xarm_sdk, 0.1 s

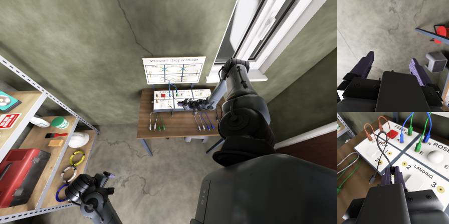R 307 -650 886, 78 -23 -58, -28 -96 1, 12. L 492 63 950, 0 0 -100, 0 -100 0, 94. Base. Head -69 57. Camera 185 -65 1668, 20 -50 -84, -93 -36 0
right.set_servo_cartesian([306.7, -650.3, 886.4, 179.5, -54.2, -15.9])
right.set_gripper_position(107)
left.set_servo_cartesian([491.8, 63.0, 950.5, -180.0, 0.0, 0.0])
left.set_gripper_position(850)
base.move(0.0, 0.0, 0.0)
head.move(-68.8, 57.2)

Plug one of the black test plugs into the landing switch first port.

right.set_servo_cartesian([306.9, -650.7, 885.1, 179.5, -54.2, -15.9])
right.set_gripper_position(0)
left.set_servo_cartesian([491.9, 63.0, 950.5, -180.0, 0.0, 0.0])
head.move(-68.7, 57.3)
